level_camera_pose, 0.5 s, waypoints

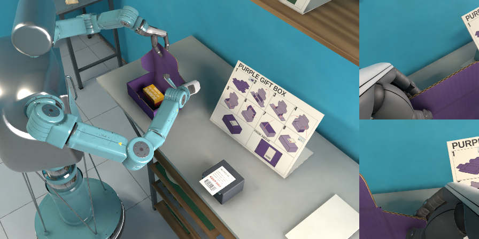R 13 1121 1208, -28 64 71, 93 0 36, 3, tips 15 37 125, 21 56 126, 4 56 126. L -83 1046 1342, 19 94 -28, -82 0 -58, 5, tips 15 -36 124, 21 -56 126, 4 -56 126. Base. Camera 2091, -1 74 67, 100 1 0
R503780552472564571593500536003t500500500i500500500m500500500 L479762585519594472418500442005t500500500i500500500m500500500 B500500500

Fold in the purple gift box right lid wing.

R504780552472564571593500536000t505535481i498477488m501487492 L480763586519594472418500442000t503475489i499519492m501510496
